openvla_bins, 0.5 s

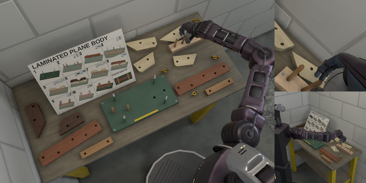R 237 -276 1268, -2 35 94, -44 -85 31, 21, tips 13 22 104, 20 56 105, 5 56 105, -8 34 55, -18 33 50. Base. Camera 1177, 1 -35 -94

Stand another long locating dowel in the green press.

128 128 128 128 128 128 34 128 132 128 128 124 128 128 124 128 128 128 128 128 128 128 128 128 128
